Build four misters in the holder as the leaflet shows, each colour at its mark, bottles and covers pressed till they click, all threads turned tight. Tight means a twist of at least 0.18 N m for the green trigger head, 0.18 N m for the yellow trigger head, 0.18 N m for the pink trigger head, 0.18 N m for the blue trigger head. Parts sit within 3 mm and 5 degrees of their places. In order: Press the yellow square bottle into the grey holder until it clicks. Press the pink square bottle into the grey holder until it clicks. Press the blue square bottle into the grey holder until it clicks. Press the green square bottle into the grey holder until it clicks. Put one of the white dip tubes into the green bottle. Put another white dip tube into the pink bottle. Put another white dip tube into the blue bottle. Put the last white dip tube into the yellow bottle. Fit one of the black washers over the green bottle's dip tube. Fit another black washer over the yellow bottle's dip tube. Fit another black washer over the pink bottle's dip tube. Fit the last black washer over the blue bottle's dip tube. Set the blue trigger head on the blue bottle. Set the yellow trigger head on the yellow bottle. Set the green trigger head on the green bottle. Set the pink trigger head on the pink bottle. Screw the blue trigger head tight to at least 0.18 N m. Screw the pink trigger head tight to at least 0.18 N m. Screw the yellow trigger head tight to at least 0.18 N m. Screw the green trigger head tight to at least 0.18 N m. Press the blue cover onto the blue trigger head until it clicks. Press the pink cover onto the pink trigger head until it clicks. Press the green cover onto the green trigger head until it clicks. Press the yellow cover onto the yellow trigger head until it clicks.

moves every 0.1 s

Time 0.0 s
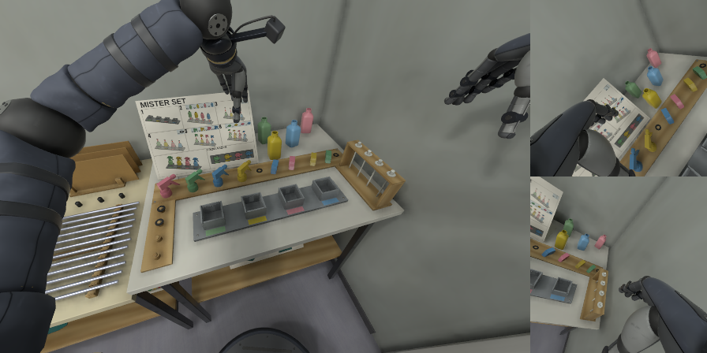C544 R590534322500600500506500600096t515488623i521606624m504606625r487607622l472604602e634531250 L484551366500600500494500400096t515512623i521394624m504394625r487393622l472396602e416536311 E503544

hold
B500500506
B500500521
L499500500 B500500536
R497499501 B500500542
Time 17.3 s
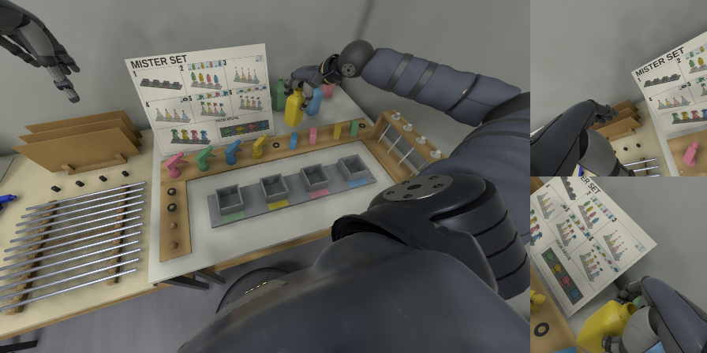C556 R525591384486598516434479572046t516512624i523573625m506573625r490541557l478541551e612552313 L408546335500600500552500415096t515512623i521394624m504394625r487393622l472396602e383531251 E469556

R488496460499481500500
R488496460499481501500
R488496460499481501500
R489496460499481500500
R489495460499481500500
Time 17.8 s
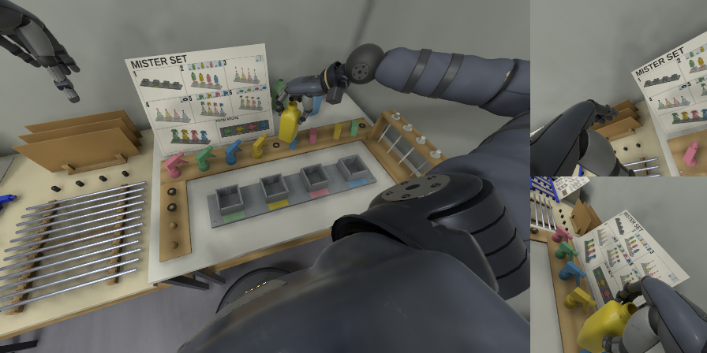C556 R519588362482598509413480545046t515512624i523573625m506574625r490542556l478542551e616540307 L409546335500600500552500415096t515512623i521394624m504394625r487393622l472396602e383531251 E469556

R488495460500481500500
R487496461500481500500
R488496461499481500500
R488496461499481501500
R488496460499481500500
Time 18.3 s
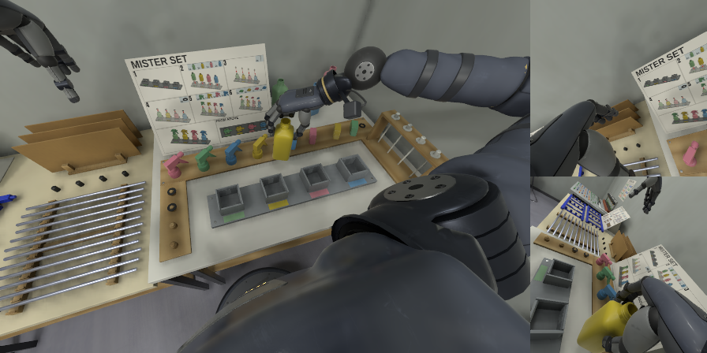C556 R512586340480598503403480512046t515512624i523573625m506574625r490542556l478542551e617537305 L409546335500600500552500415096t515512623i521394624m504394625r487393622l472396602e383531251 E469556

R488496460499481500500
R488497461499481500500
R488503462499482500500
R489510466499483500500
R492516477500489500500
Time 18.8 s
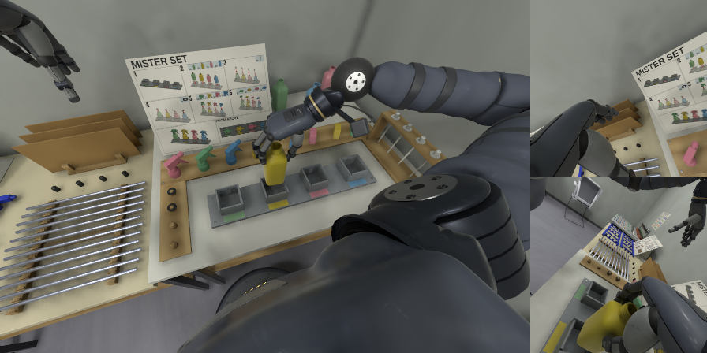C556 R506588320481598495404480480047t515512624i523573625m506574625r490542556l478542551e615545309 L409546335500600500552500415096t515512623i521394624m504394625r487393622l472396602e383531251 E469556

R496518489500495500500
R499512496
R500504499
hold
hold
R499503499501499499500
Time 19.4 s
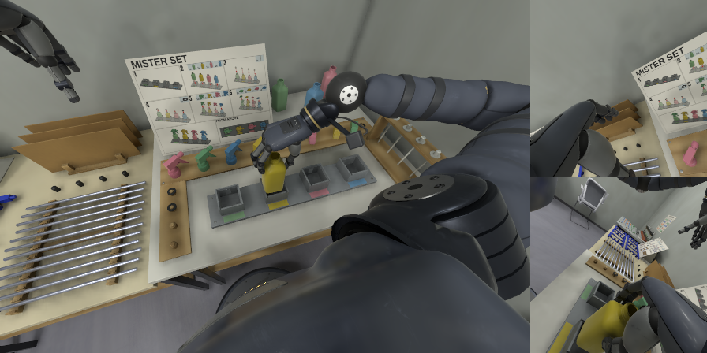C556 R505592319481598495405480478049t514510624i523573625m506574625r490542556l478542551e614548311 L409546335500600500552500415096t515512623i521394624m504394625r487393622l472396602e383531251 E469556

R498507499503498498500i499484497r500501500
R498514499502498499500
R499520500
R500524500
R498524500
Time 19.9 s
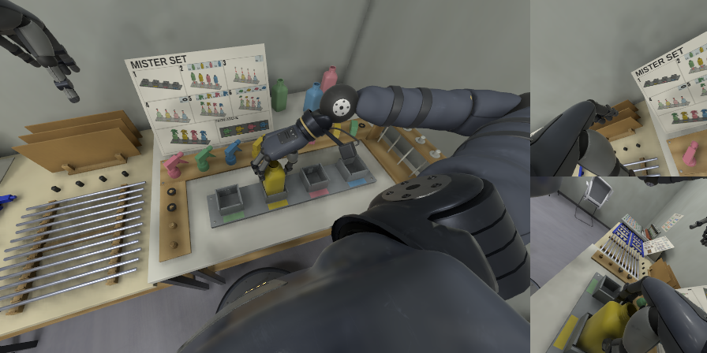C556 R505601319483598497405483475049t514509624i524573626m506574625r490543556l478542550e612552312 L408546335500600500552500415096t515512623i521394624m504394625r487393622l472396602e383531251 E469556

R497521499
R497517498
R498514498
hold
hold
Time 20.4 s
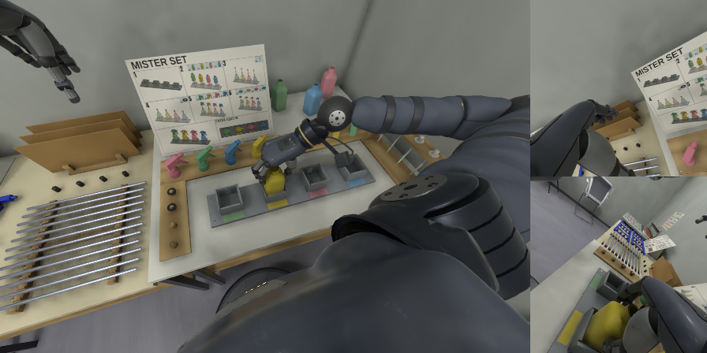C555 R505605319483599498405483475049t513508624i523571625m506572624r490543556l478542550e612553313 L408546336500600500552500415096t515512623i521394624m504394625r487393622l472396602e383532252 E469556

hold
R497504499t503528496i499489497m500490497
R497497499t501510500i500496499m500496499
R496494499t500499500i500501500m500501500
R497491499t500498500i500502500m500502500
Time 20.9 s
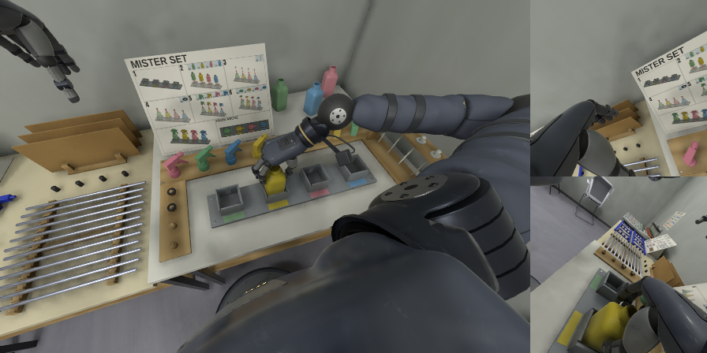C556 R505604318484599497405483475052t513505624i524571625m506572625r490543556l478542550e613553312 L408546335500600500552500415096t515512623i521394624m504394625r487393622l472396602e383531251 E469556

R498482499t499499499i500504500m500504500
R500475502500501501500t499498499i500505500m500505500
R506470514500506501500t501493500i500516500m500515500r500499502l500499504
R514470528500511501500t502496501r500498506l500499503
R520479538500515502500t502501501r500499504l501498506
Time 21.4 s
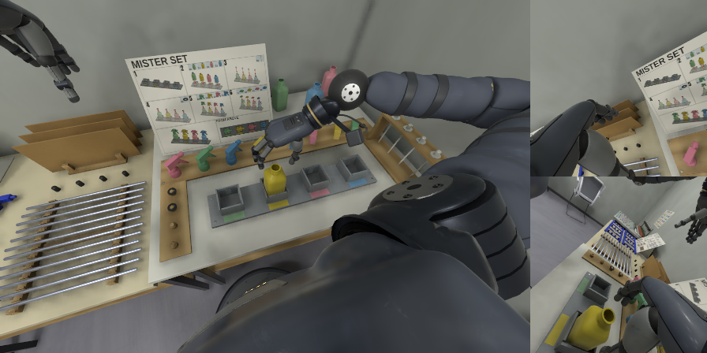C556 R508591325481598498403481484073t514498624i524586625m506586625r490542559l478541553e615544308 L409546335500600500552500415096t515512623i521394624m504394625r487393622l472396602e383531251 E469556

R523490544499517503500t501506501l501499502
R524496547499518503500r500500502l501498503
R524498548500518502500l501499503
R525498548501518502500r500500502
R525498548501519502500r500500502
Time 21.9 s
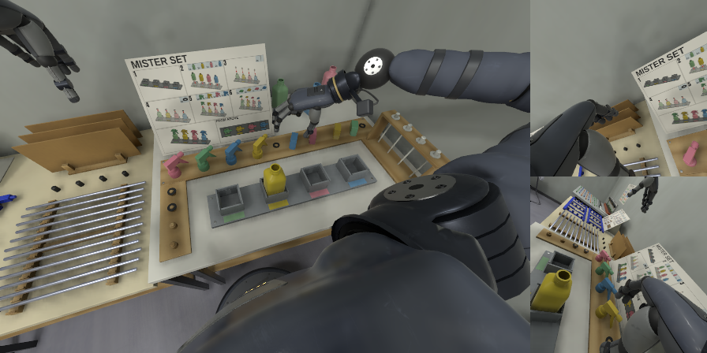C556 R521588350477597505404477516070t515504625i524589625m506589625r490541563l479539558e618533301 L409546335500600500552500415096t515512623i521394624m504394625r487393622l472396602e383531251 E469556

R524498547501519502500r500500502l500500501
R524498547501518502500r500500502
R524498547501518502500
R524498546501519502500r500499501
R524498546502519502500r500499501
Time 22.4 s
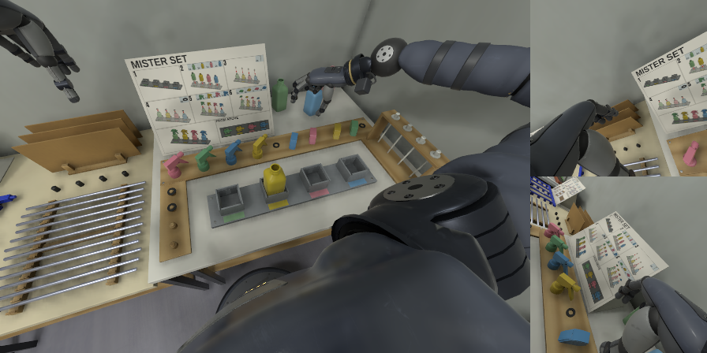C556 R534587376476596514417472548070t515504625i524589625m506589625r490541565l479539559e618533301 L408546335500600500552500415096t515512623i521394624m504394625r487393622l472396602e383531251 E469556

R524498547502518502500
R523498547502518502500
R523498547502519501500
R523498547502519501500
R523497547502519501500
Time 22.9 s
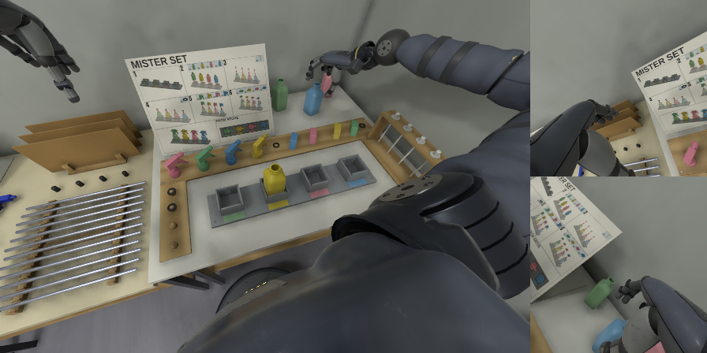C556 R547586403480595524439468572070t515504625i524589625m506589625r490540566l479539559e616540308 L409546335500600500552500415096t515512623i521394624m504394625r487393622l472396602e383531251 E469556

R524497547503519501500
R524498547503519501500
R523498548503519501500e477542523
R522498548503519501500
R522497548503519500500
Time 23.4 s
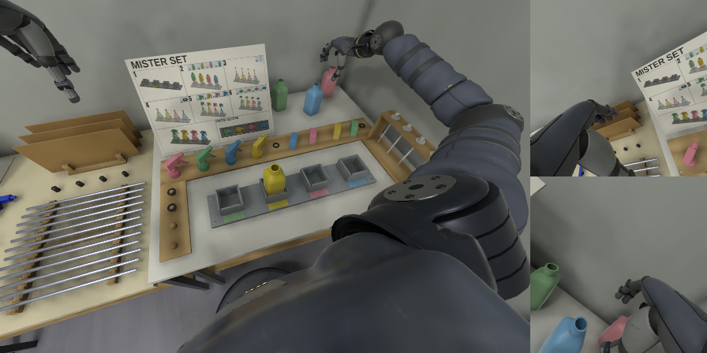C556 R561585429487593534468464588070t515504625i524589625m506589625r490540566l479539559e605563319 L409546335500600500552500415096t515512623i521394624m504394625r487393622l472396602e383531251 E469556

R522498547503519500500
R521498546503518500500
R520500544503517499500
R514504533503513499500
R508506521502509499500
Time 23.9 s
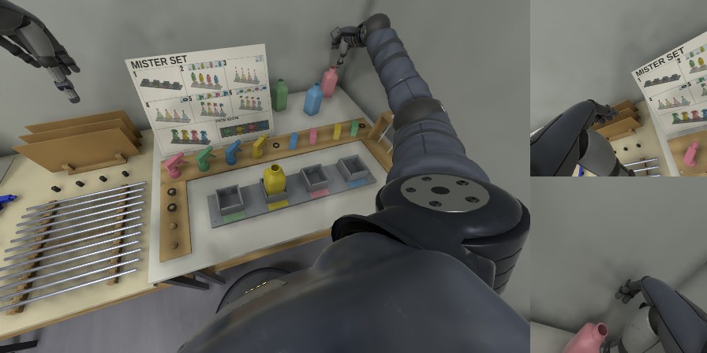C556 R572585452497592539496460592070t515504625i524589625m506589625r490540566l479539559e586568333 L408546335500600500552500415096t515512623i521394624m504394625r487393622l472396602e383531251 E469556

R504504510
hold
hold
hold
R499508499t500501500i500499500
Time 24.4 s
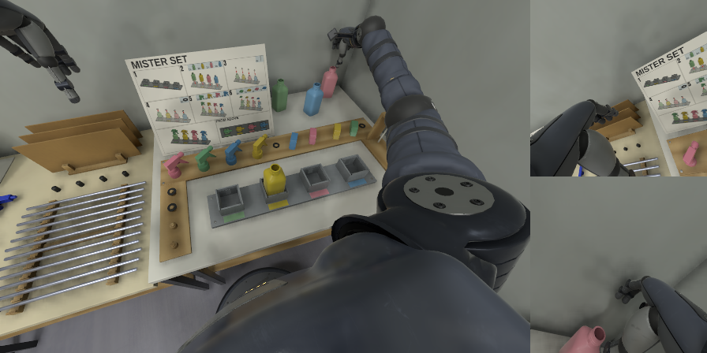C556 R573587455500592540499460591070t515504625i524589625m506589625r490540566l479539559e582567335 L408546335500600500552500415096t515512623i521394624m504394625r487393622l472396602e383531251 E469556

R499517499501499500500t500505500i500497500m500497500r500500499l500501500
R499525499t500501500i500499500m500500501r500501500
R499529500500499500500t500506500i500497500m500496500r500500499
R499530500t500499500i500501500m500501500r500500501
R500529500
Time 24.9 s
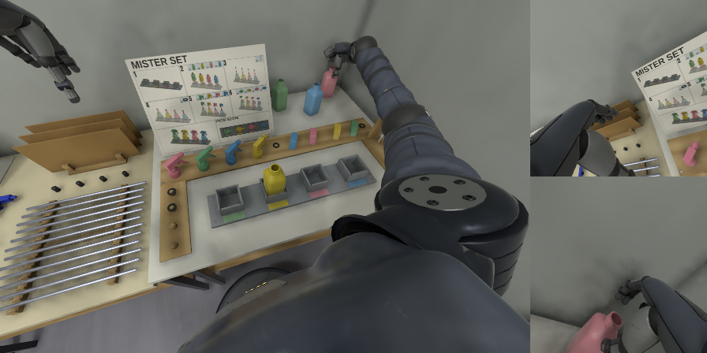C556 R573600454499591541498459591063t515508625i524586625m506586625r490540566l479539559e582572334 L409546335500600500552500415096t515512623i521394624m504394625r487393622l472396602e383532251 E469556

R500525500
R500519500
R500509500
hold
R500500499
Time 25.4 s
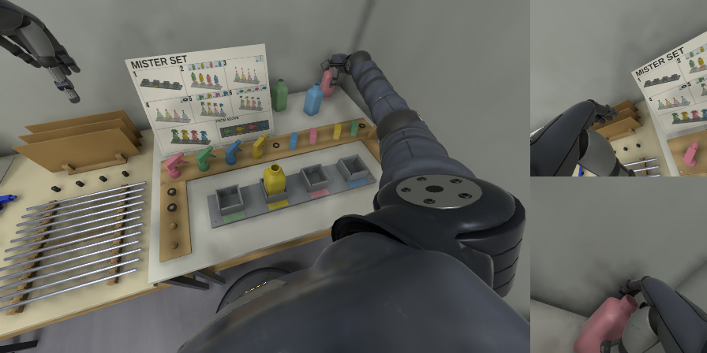C556 R573608454499591541498459591067t515506625i524588625m506588625r490540566l479539559e581575333 L409546335500600500552500415096t515512623i521394624m504394625r487393622l472396602e383532251 E469556

hold
Rt500503499i500495500m500496500
Rm500495500
Rt500504500i500495500
Rt500506500i500495500m501495500
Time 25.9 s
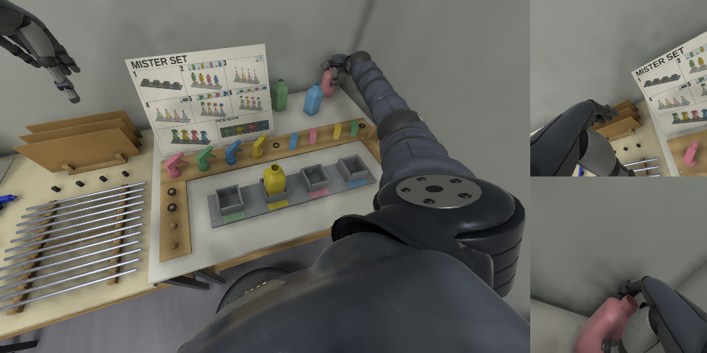C556 R573608454499591541498459591060t515509624i524583625m506584625r490540566l479539559e581575333 L408546335500600500552500415096t515512623i521394624m504394625r487393622l472396602e383532251 E469556

Ri500495500m501495500
Rt500499500i500500501m500499500
Rt501511500i499495500m500496500r500500499
Rt502524497i499489499m499490498r500500497l500500497
Rt503533493i499484497m499485496l501500497
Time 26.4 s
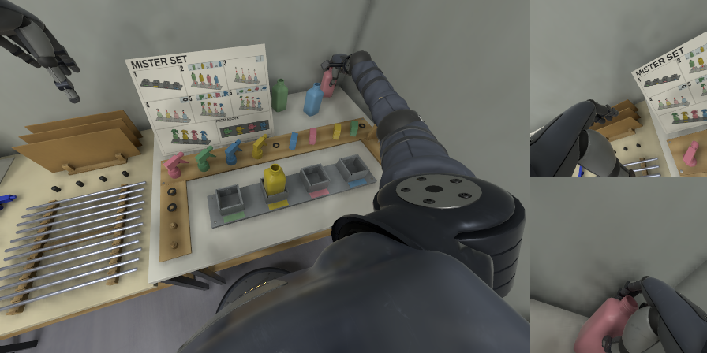C556 R573608454499591541498459591053t515513624i523581626m506581625r490540564l478540558e581575333 L408546335500600500552500415096t515512623i521394624m504394625r487393622l472396602e383532251 E469556

Rt502531493r500500497
Rt502532492i499482497m500484496r500500497l501501498
Rr500500497l500500498
Rr500500497l500500498
R500498500r500500497l500500498
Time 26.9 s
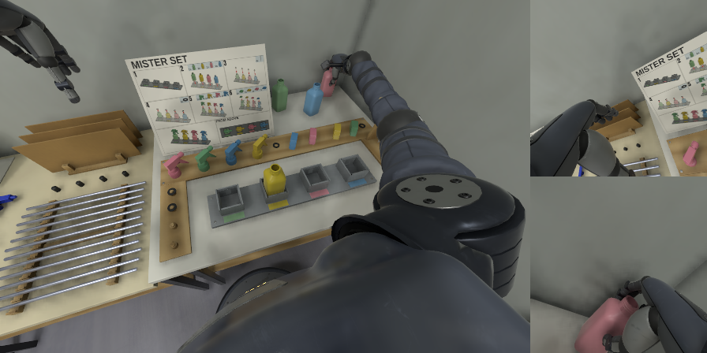C556 R573608454499591541498459591050t515514624i524579625m506580624r490540560l479540554e581575333 L408546335500600500552500415096t515512623i521394624m504394625r487393622l472396602e383532251 E469556

R500488500
R500476500t502532492r500501497l500501498
R500461497500499500500
R498450494500498500500
R498446490500496500500r500501499l500501499e515481498
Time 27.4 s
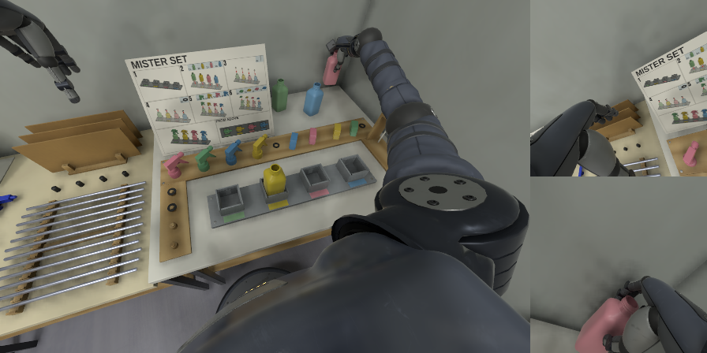C556 R573590453498591541496459591050t515514624i524579625m506579624r490541557l478541552e584571333 L408546335500600500552500415096t515512623i521394624m504394625r487393622l472396602e383531251 E469556

R497447486500494500500
R495451478500491500500
R492457470500487501500m499485497r499501499
R491467462499484501500
R491477456499482500500
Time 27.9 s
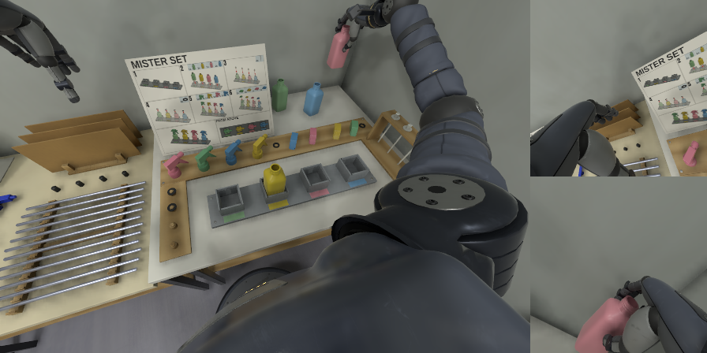C556 R569567437490591539476459588050t515514624i524579625m506579625r490542556l478542551e597563327 L408546335500600500552500415096t515512623i521394624m504394625r487393622l472396602e383531251 E469556

R490487454500481500500
R489495454500480501500e538471465
R487502456499480501500e535453463
R487506457499481501500e527444465
R489510456499482501500e518452468
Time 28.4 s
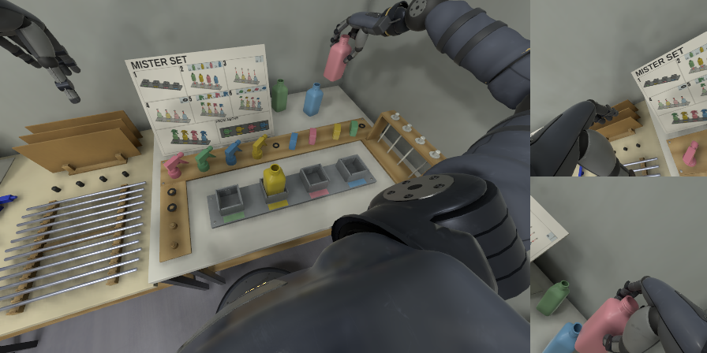C556 R561567413477591533447459574050t515514624i524579625m506579625r490542556l478542551e615543309 L408546335500600500552500415096t515512623i521394624m504394625r487393622l472396602e383531251 E469556

R492512456499482501500
R491514456499481501500
R490514456499481501500
R490513455499481501500
R489513455499480500500
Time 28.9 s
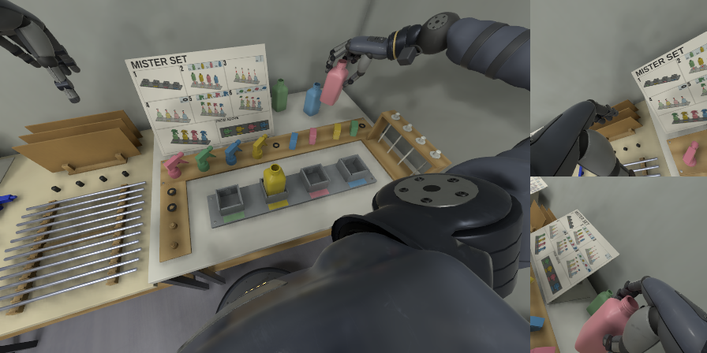C556 R555574388466591523425460552050t515514624i524579625m506579625r490542556l478542551e621533295 L408546335500600500552500415096t515512623i521394624m504394625r487393622l472396602e383531251 E469556

R488513455500480500500e507506485
R488514455500480500500e507511486
R489514456499481500500e506509487
R489514456499481500500e504506490
R488513455499480500500e504508491
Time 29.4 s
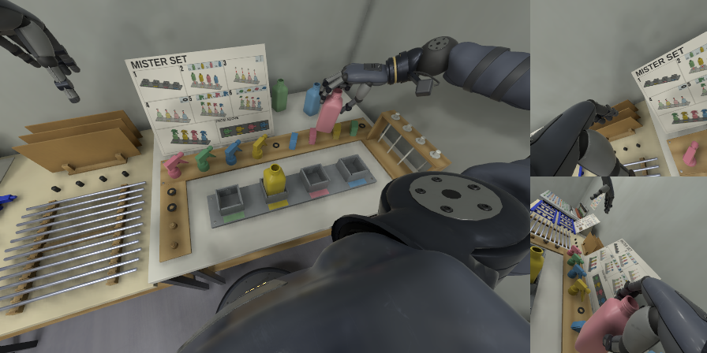C556 R549581363461592509411460522050t515514624i524579625m506579625r490542556l478542551e624536287 L408546335500600500552500415096t515512623i521394624m504394625r487393622l472396602e383531251 E469556

R487513455499480500500e503508493
R488514456499481500500
R489514456499481500500
R488514456499481500500
R488515458499482500500
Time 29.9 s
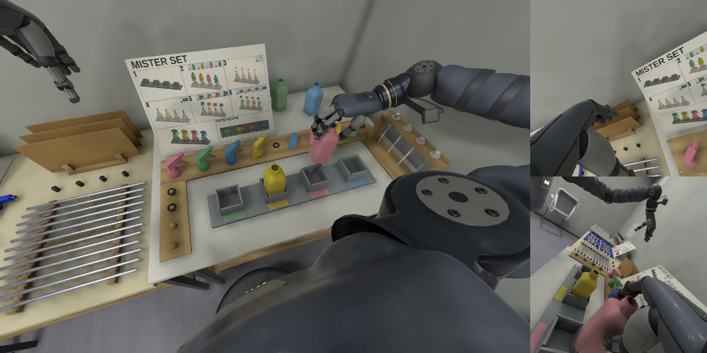C556 R542588338460592494409460489050t515514624i524579625m506579625r490542556l478542551e626538283 L408546335500600500552500415096t515512623i521394624m504394625r487393622l472396602e383531251 E469556

R491515467500485500500
R494515478500490500500
R497510489499495500500
hold
R500500500
hold
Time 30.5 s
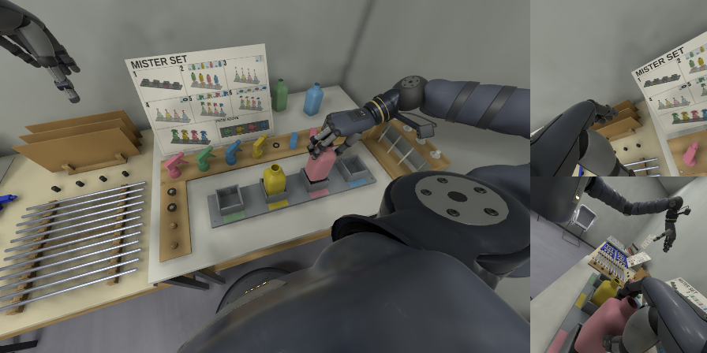C556 R540593330461592489411460478052t515513624i524579625m506580625r490542556l478542551e626539284 L409546335500600500552500415096t515512623i521394624m504394625r487393622l472396602e383531251 E469556

hold
R499501500501499498500
R499504501502497495500
R499511501
R500518501500499498500
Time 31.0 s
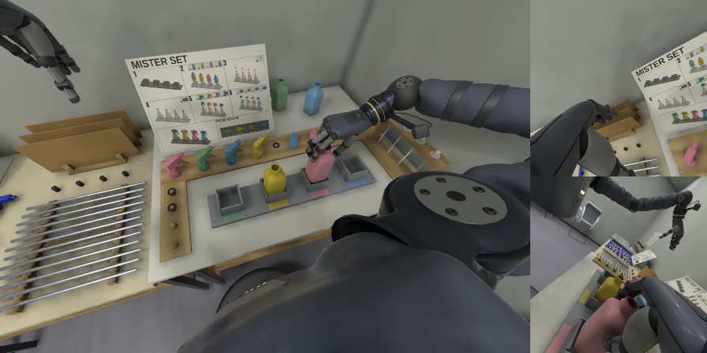C556 R540597330466593489410464475052t515513624i524579625m506580625r490542556l478542551e625539286 L409546335500600500552500415096t515512623i521394624m504394625r487393622l472396602e383531251 E469556

R500523500
R500524500
R500522500
R500519500
R501515499
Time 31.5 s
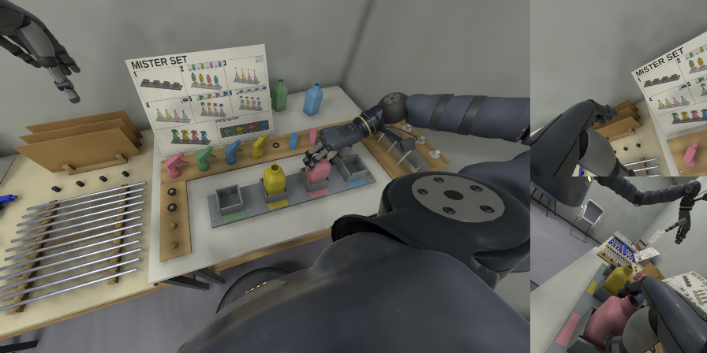C555 R540606331467594489410465475051t515514624i524580625m506581625r490542556l478542551e624540291 L409546336500600500552500415096t515512623i521394624m504394625r487393622l472396602e383532252 E469556

R499512499500500500500
hold
hold
R499504500t503527495i499485498m500485497r500501500
R498497500t501511499i499493500m500494499
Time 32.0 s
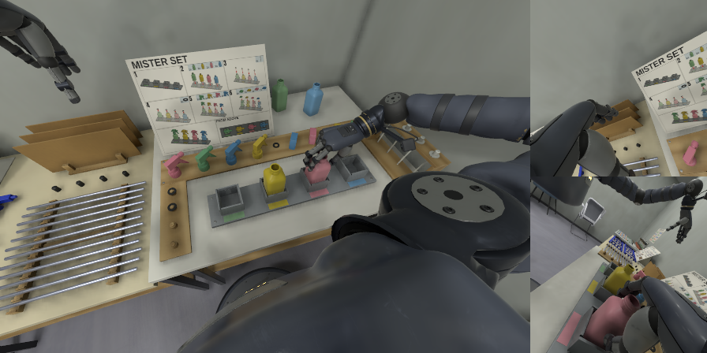C555 R540606330468594490409466475052t514515624i524581625m506581625r490543556l478542551e624540290 L408546335500600500552500415096t515512623i521394624m504394625r487393622l472396602e383532251 E469556

R498494500t500499500i500501500m500501500r500499500
R499491500t500499500i500502500m500502500r500499500
R499483502500501501500t499499500i500504500m500503500
R500478505500503500500t500498500i500504500m500504500
R502481518501508498500t500489500i500510500m500510500r500500503l501498502
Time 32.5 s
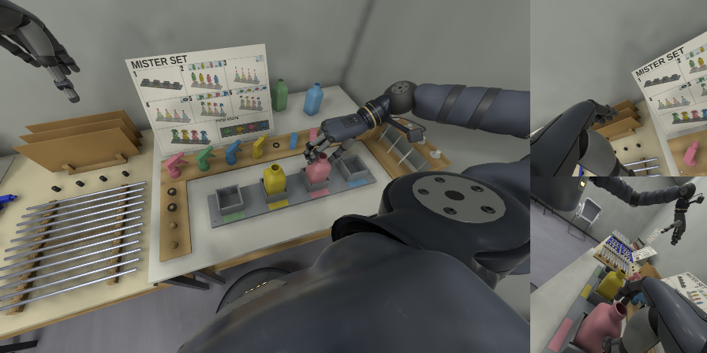C556 R540598332467594491409466478061t514510624i524585626m506586625r490542556l478542551e625539288 L409546335500600500552500415096t515512623i521394624m504394625r487393622l472396602e383531251 E469556

R503486532501513495500t500482500i500516500m500517500r500499504l501497503
R504490539501516493500m500513500r500499507l500498505
R504493540501516493500l500499504
R503495540501516493500t501498500r500500504
R503495540500517493500r500500502l501500502
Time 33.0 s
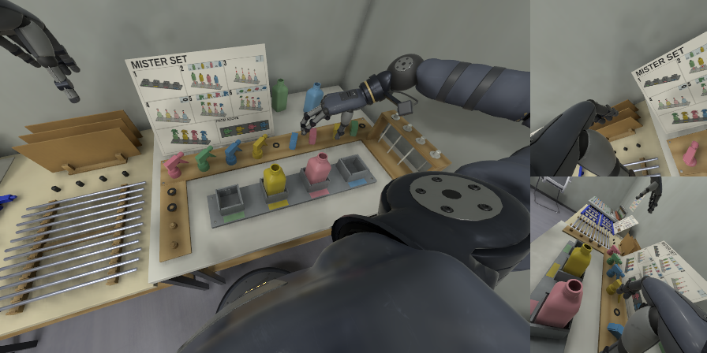C556 R542594354478598500403478505093t515493624i524601626m506600625r490541564l478539557e623539292 L409546335500600500552500415096t515512623i521394624m504394625r487393622l472396602e383531251 E469556

R504495541500517493500r500500502
R504495541500517493500l500500502
R504495541499517492500
R504496541498517492500
R503496541498516493500
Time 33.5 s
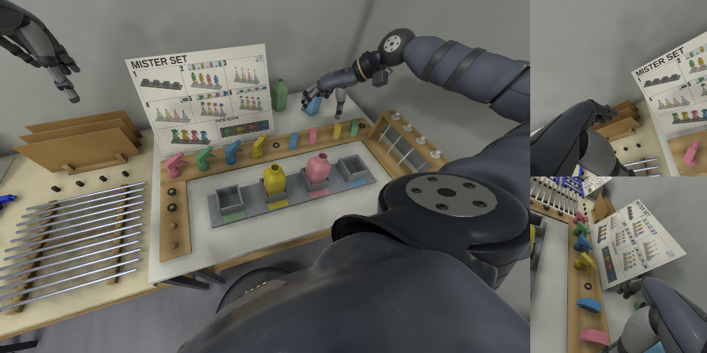C556 R545592376492600501407492536093t515493624i524601626m506600625r490541566l478539559e618543303 L409546335500600500552500415096t515512623i521394624m504394625r487393622l472396602e383531251 E469556

R503496541498516493500
R504495541498517493500
R504495541497517493500
R504495541497516493500
R503495541496516494500
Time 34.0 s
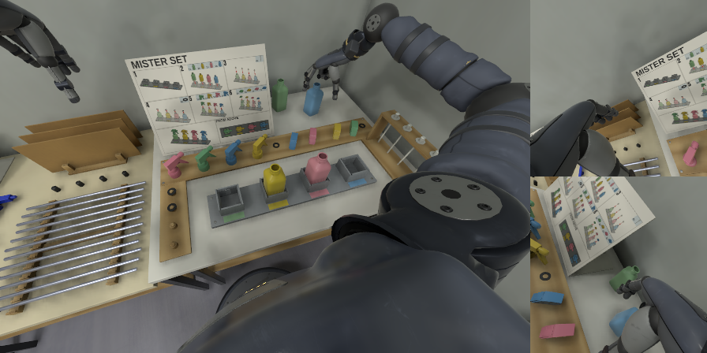C556 R548589399504600495423506563093t515493624i524601626m506600625r490541566l478539559e607552319 L408546335500600500552500415096t515512623i521394624m504394625r487393622l472396602e383531251 E469556

R504496542496516494500e468506531
R504496542496516494500
R504496541496516494500
R503499538496515495500
R503503528496511496500
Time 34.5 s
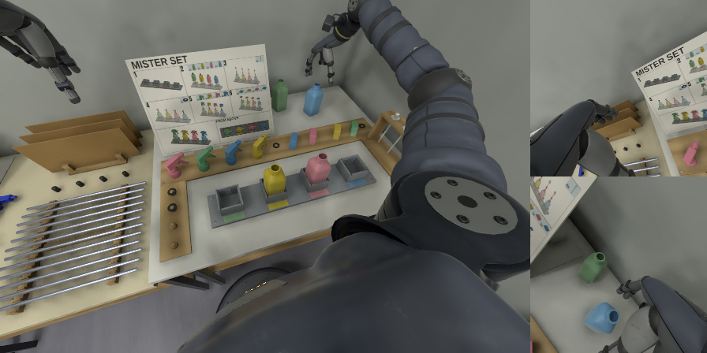C556 R550588420509598484445518582093t515493624i524601626m506600625r490541566l478539559e588553335 L409547335500600500552500415096t515512623i521394624m504394625r487393622l472396602e383532251 E469556

R502506518498507497500
R501504508500503498500
R501501502
hold
hold
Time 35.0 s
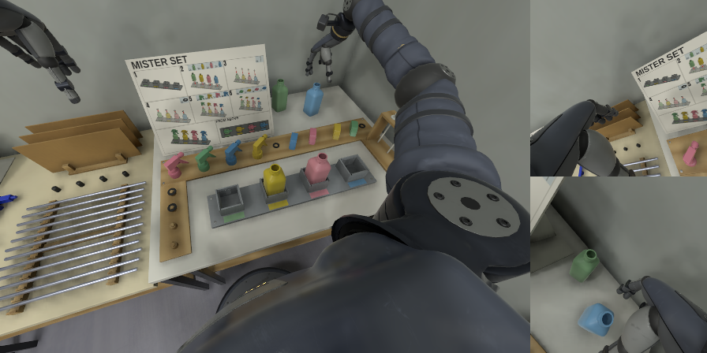C556 R551590423511598483449520584093t515493624i524601626m506600625r490541566l478539559e581553338 L408546335500600500552500415096t515512623i521394624m504394625r487393622l472396602e383532251 E469556

R500511500t500505500i500496500m500496500
R500523500t500506500i500495500m500495500
R500531500t500506500m500495500
R500533500t499506500i500496500m500495500
R500530500500501500500t499506500i500496500m500495500
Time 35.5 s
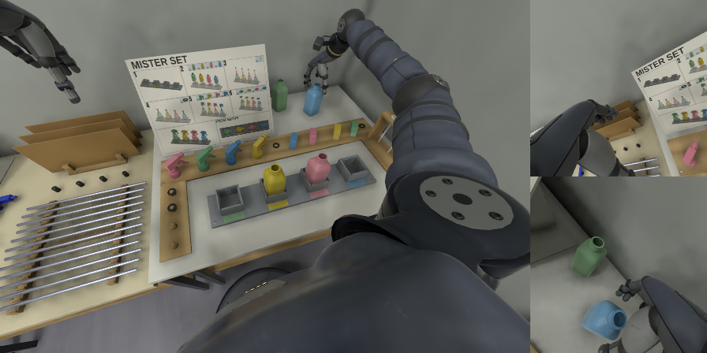C556 R551604423511598482449521584078t515501624i524594626m506593625r490541566l478539559e582558337 L409546335500600500552500415096t515512623i521394624m504394625r487393622l472396602e383532251 E469556

R499524499t500506500i500496500m500495500
R499513499500500500500t500505500i500496500m500495500
R500504500t500505500i500496500m500495500
Rt500505500i500496500m500495500
Rt500505500i500496500m500495500
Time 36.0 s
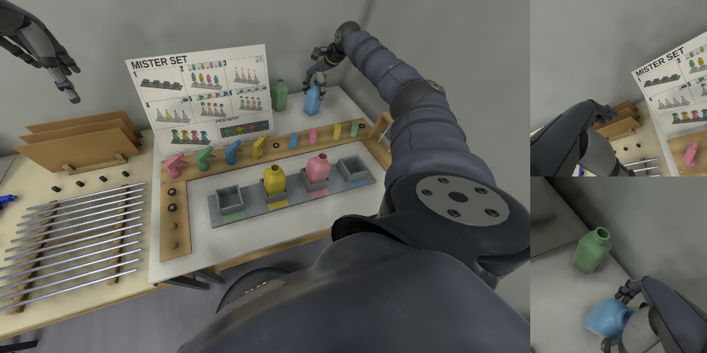C556 R551609423511598482450521584062t515509624i524588626m506586625r490541566l478539559e582560337 L409546335500600500552500415096t515512623i521394624m504394625r487393622l472396602e383532251 E469556

Rt500504500i500496500m500495500
Rt500504500i500496500m500495500
Rt500504500i500495500m500495500
Rt500504500i500495500m500495500
Rt500499500i500495500m501500500
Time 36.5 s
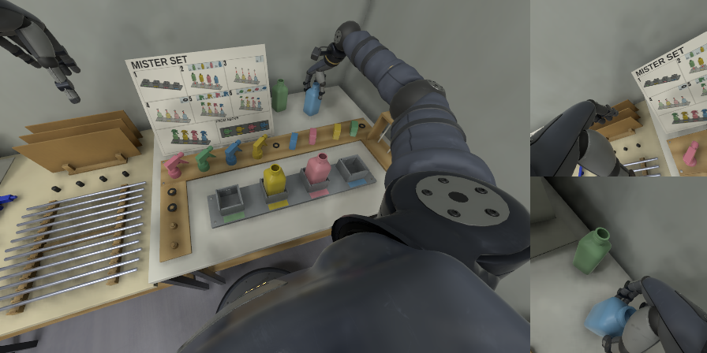C556 R551609423511598482450521584053t515513624i524581626m506580626r490541566l478539559e582560337 L408546335500600500552500415096t515512623i521394624m504394625r487393622l472396602e383532251 E469556

Ri500495500
Rt500505500i499498500m500497499
Rt501519498i499494499m500491498r500500498l501501499
Rt502531494i499488498m499486496r500500497l501501497
Rt503532492i499485497m499484496
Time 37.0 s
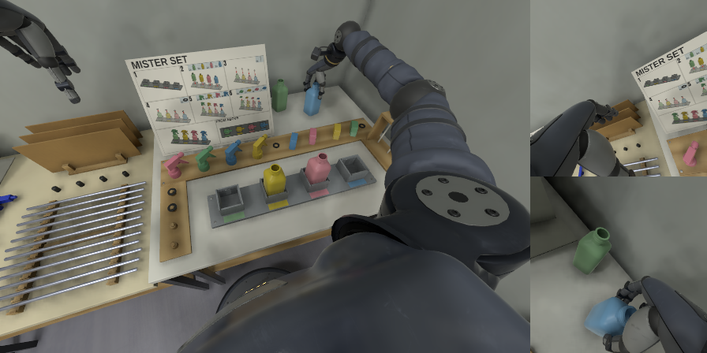C556 R551609423511598482450521584048t515516624i524579625m506579625r490541563l479540557e582560337 L408546335500600500552500415096t515512623i521394624m504394625r487393622l472396602e383532251 E469556

Rt503532492i499483497m499482496r500500497l501500498
Ri499483497r500500497l500500498
R500498500t502530492l500500498
R500488499m500483495r500500497l500500498
R501477496t502531492l500501498
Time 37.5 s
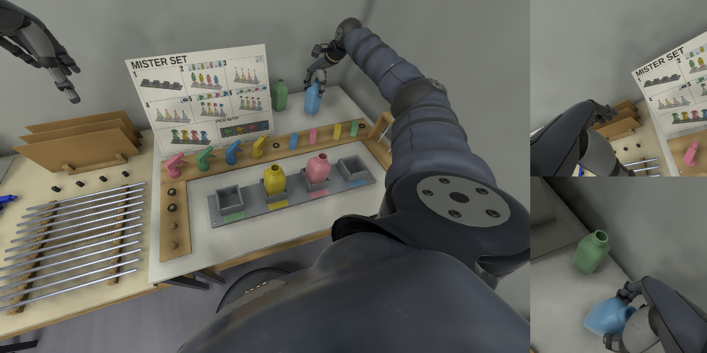C556 R551605423511598482450521584046t515517624i524578625m506578625r490541559l479540554e582560337 L408547335500600500552500415096t515512623i521394624m504394625r487393622l472396602e383532251 E469556

R505470482500502500500e523488489
R509470467500503500500r500501498l500501498e538487479
R512478454500504500500
R514488448500505500500
R514495445499505500500i498484497r500501499l500501499
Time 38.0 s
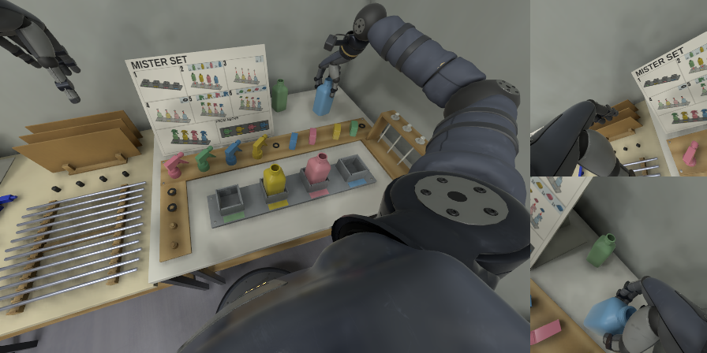C556 R556594402510598483456520587046t515517624i524578625m507578625r490541557l478541552e602553324 L408546335500600500552500415096t515512623i521394624m504394625r487393622l472396602e383532251 E469556

R514497445499505500500
R514497445499505500500
R514497444499505501500r499501499
R514497444498505501500e526478454
R514497445498505500500e521480454
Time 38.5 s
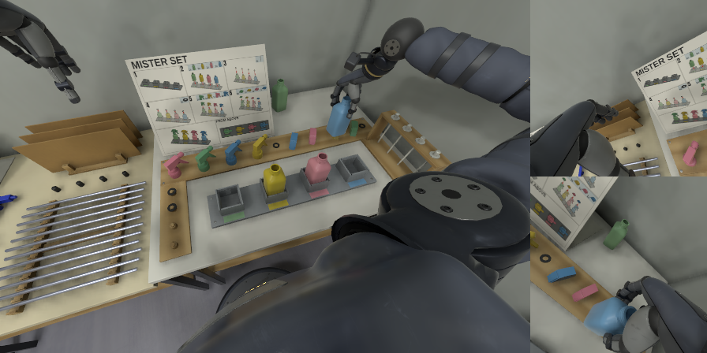C556 R564592372508598481464520591047t515517624i524578625m507578625r490543556l478542551e620542300 L408546335500600500552500415096t515512623i521394624m504394625r487393622l472396602e383532251 E469556

R514497445499505500500e518480450
R514497445499505500500e515481447
R514498446499505500500
R513500450499505500500
R509504461499504501500
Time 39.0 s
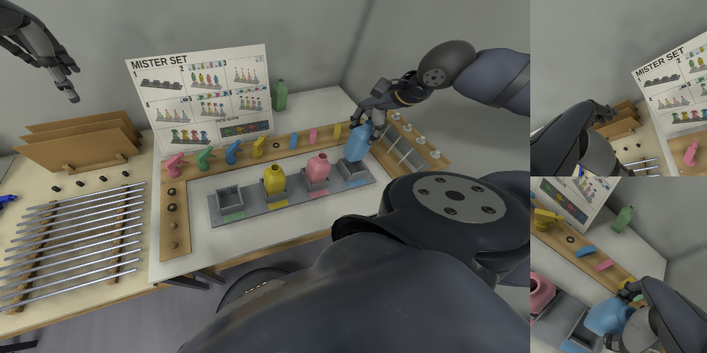C556 R571592344507598481473520594047t515517624i524578625m507578625r490543556l478542551e627532272 L409546335500600500552500415096t515512623i521394624m504394625r487393622l472396602e383532251 E469556

R506507475
R503505489499501500500
hold
hold
R500500500
